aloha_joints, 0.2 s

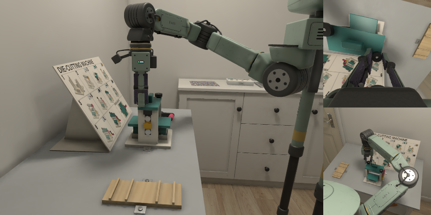R joints 38 111 -80 104 -67 95 50, 670 146 940, 0 0 -100, -33 95 0, 25. Torso joints 590. Base. Camera 452 811 1118, 21 -94 -28, -97 -23 2
[0.657, 1.938, -1.388, 1.808, -1.167, 1.651, 0.869, 0.21, 0.590, 0.000, 0.000, 0.000]

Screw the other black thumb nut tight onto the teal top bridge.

[0.666, 1.963, -1.403, 1.812, -1.147, 1.627, 1.313, 0.14, 0.590, 0.000, 0.000, 0.000]
